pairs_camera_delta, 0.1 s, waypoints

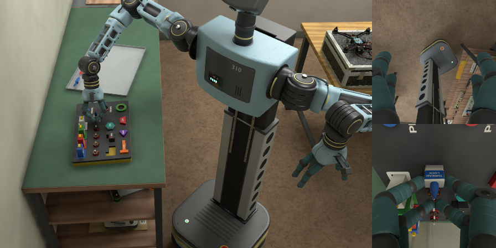R -372 -26 1640, 2 91 41, 99 -8 12, 21, tips 18 -18 131, 19 19 131, -19 8 127, -19 -7 127. L 379 144 1122, -3 72 70, -98 12 -17, 112, tips 19 66 131, 19 -66 131, -19 -66 131, -19 66 131. Base. Camera 2046, 3 -72 -70

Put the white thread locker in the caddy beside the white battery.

R: position x=+0 y=+5 z=+5 rotation rx=+0.0 ry=+0.0 rz=+0.1 grip=-14 thumb thumb_x=+0 thumb_y=+8 thumb_z=-3 index index_x=+0 index_y=-14 index_z=-5 middle middle_x=+0 middle_y=-1 middle_z=-1 ring ring_x=+0 ring_y=+1 ring_z=+0 | base forward=+1 left=+1 turn_left=+0.0
